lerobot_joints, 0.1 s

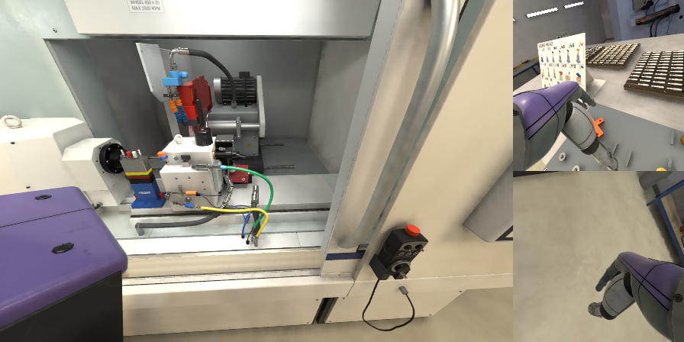R joints -26 11 12 86 -5 -51 33, 60 -372 640, -48 4 -88, 68 -62 -39, 13, tips 14 27 125, 15 67 125, 6 43 74, -10 40 66. L joints 78 99 122 111 -48 -54 -43, -441 452 1078, -4 28 -96, 100 -1 -5, 68, tips 14 10 124, 15 -103 124, 6 -43 74, -10 -40 66. Torso joints 540. Base. Head 37 31. Camera 75 54 1457, 68 52 -52, 60 -80 0
{"right_j1.pos": -25.9, "right_j2.pos": 10.9, "right_j3.pos": 12.2, "right_j4.pos": 85.6, "right_j5.pos": -5.4, "right_j6.pos": -51.3, "right_j7.pos": 33.2, "right_grip.pos": 14, "right_thumb_x.pos": 14.4, "right_thumb_y.pos": 27.0, "right_thumb_z.pos": 124.6, "right_index_x.pos": 15.1, "right_index_y.pos": 66.7, "right_index_z.pos": 125.4, "right_middle_x.pos": 6.2, "right_middle_y.pos": 43.5, "right_middle_z.pos": 74.2, "right_ring_x.pos": -9.8, "right_ring_y.pos": 40.2, "right_ring_z.pos": 65.6, "left_j1.pos": 78.2, "left_j2.pos": 99.3, "left_j3.pos": 121.7, "left_j4.pos": 111.2, "left_j5.pos": -48.3, "left_j6.pos": -53.8, "left_j7.pos": -42.9, "left_grip.pos": 71, "left_thumb_x.pos": 14.5, "left_thumb_y.pos": 9.8, "left_thumb_z.pos": 123.5, "left_index_x.pos": 14.8, "left_index_y.pos": -103.4, "left_index_z.pos": 124.4, "left_middle_x.pos": 6.5, "left_middle_y.pos": -43.4, "left_middle_z.pos": 74.3, "left_ring_x.pos": -9.9, "left_ring_y.pos": -40.3, "left_ring_z.pos": 65.6, "t1.pos": 539.7, "forward.pos": 0.0, "left.pos": 0.0, "turn_left.pos": 0.0, "pan.pos": 37.2, "tilt.pos": 31.4}

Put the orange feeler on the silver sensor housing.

{"right_j1.pos": -25.9, "right_j2.pos": 10.9, "right_j3.pos": 12.2, "right_j4.pos": 85.6, "right_j5.pos": -5.4, "right_j6.pos": -51.3, "right_j7.pos": 33.2, "right_grip.pos": 13, "right_thumb_x.pos": 14.5, "right_thumb_y.pos": 27.5, "right_thumb_z.pos": 124.1, "right_index_x.pos": 14.9, "right_index_y.pos": 65.8, "right_index_z.pos": 124.9, "right_middle_x.pos": 6.3, "right_middle_y.pos": 43.2, "right_middle_z.pos": 74.0, "right_ring_x.pos": -9.8, "right_ring_y.pos": 40.2, "right_ring_z.pos": 65.7, "left_j1.pos": 83.6, "left_j2.pos": 107.9, "left_j3.pos": 122.9, "left_j4.pos": 106.5, "left_j5.pos": -45.9, "left_j6.pos": -46.6, "left_j7.pos": -44.4, "left_grip.pos": 71, "left_thumb_x.pos": 14.5, "left_thumb_y.pos": 9.8, "left_thumb_z.pos": 123.6, "left_index_x.pos": 14.8, "left_index_y.pos": -103.4, "left_index_z.pos": 124.6, "left_middle_x.pos": 6.4, "left_middle_y.pos": -43.5, "left_middle_z.pos": 73.8, "left_ring_x.pos": -9.7, "left_ring_y.pos": -41.1, "left_ring_z.pos": 64.8, "t1.pos": 539.7, "forward.pos": 0.0, "left.pos": 0.0, "turn_left.pos": 0.0, "pan.pos": 37.2, "tilt.pos": 31.4}
